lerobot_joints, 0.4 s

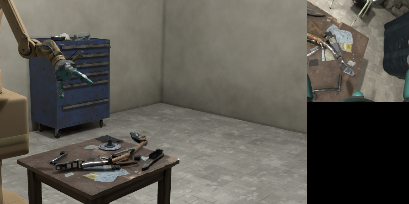R joints 53 16 155 -35 46 132, 253 -452 956, 8 -81 -58, -99 -14 5, 133, tips 0 -80 120, 70 40 120, -70 40 120. Torso joints 41. Camera -617 -1947 1262, 65 73 -22, 75 -66 3
{"j1.pos": 53.5, "j2.pos": 16.0, "j3.pos": 154.6, "j4.pos": -35.3, "j5.pos": 45.7, "j6.pos": 132.0, "grip.pos": 100, "thumb_x.pos": 0.0, "thumb_y.pos": -80.3, "thumb_z.pos": 119.6, "index_x.pos": 69.5, "index_y.pos": 40.1, "index_z.pos": 119.6, "middle_x.pos": -69.5, "middle_y.pos": 40.1, "middle_z.pos": 119.6, "t1.pos": 41.2}

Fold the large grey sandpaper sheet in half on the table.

{"j1.pos": 53.4, "j2.pos": 15.2, "j3.pos": 153.7, "j4.pos": -35.3, "j5.pos": 45.7, "j6.pos": 132.0, "grip.pos": 100, "thumb_x.pos": 0.0, "thumb_y.pos": -80.3, "thumb_z.pos": 119.6, "index_x.pos": 69.5, "index_y.pos": 40.1, "index_z.pos": 119.6, "middle_x.pos": -69.5, "middle_y.pos": 40.1, "middle_z.pos": 119.6, "t1.pos": 29.2}
